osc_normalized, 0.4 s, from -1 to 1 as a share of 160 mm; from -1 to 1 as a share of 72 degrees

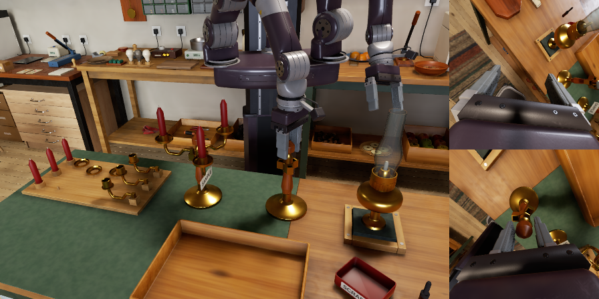R 479 9 194, 0 0 -100, 74 -67 0, 42. L 301 314 235, 55 5 -83, 43 -87 24, 94. Base. Camera 1247 -93 633, -87 -8 -49, -6 100 -5

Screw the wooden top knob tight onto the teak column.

[0.005, 0.001, 0.014, 0.004, 0.000, 0.654, 0.12, 0.002, -0.001, -0.001, 0.000, 0.000, 0.000, -1.00, 0.000, 0.000, 0.000]
